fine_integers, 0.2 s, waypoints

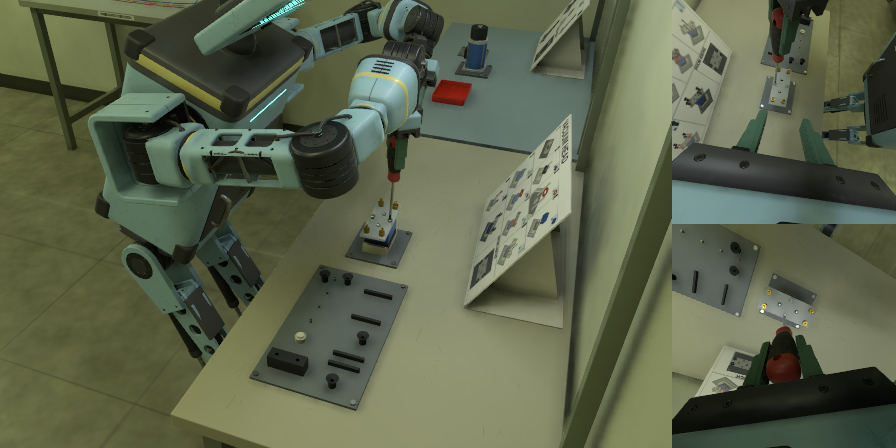R 420 37 234, -1 2 -100, -61 79 2, 33. L 388 205 263, 0 -66 -75, -100 0 0, 46. Base. Camera 694 -1068 856, -28 77 -57, 94 35 1
42035,3733,23437,10070,-29754,-288,3286,38751,20496,26303,17984,-17965,6810,4642,0,0,0

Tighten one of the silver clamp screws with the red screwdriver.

41943,3698,22437,4606,-31017,-280,50,38807,20512,26224,17983,-17956,6797,4642,10,1,-2
